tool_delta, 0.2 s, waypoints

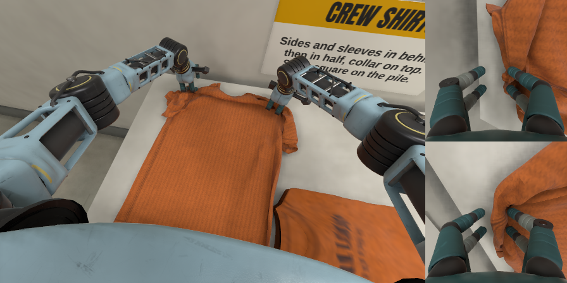R 251 582 499, 12 95 30, -54 32 -78, 36, tips 18 -26 131, 19 26 131, -19 26 131, -19 -26 131. L -83 575 608, 16 90 40, -14 42 -90, 36, tips 19 26 131, 19 -25 131, -19 -26 131, -19 27 131. Base. Head 12 60. Camera 1414, 0 87 49, 100 0 0

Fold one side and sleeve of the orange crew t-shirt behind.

R497479490509498500499t500500500i500500500m500501500r500500500 L501491484503501500499t500499500i500500500m500499500r500500500 B500500500 E500500
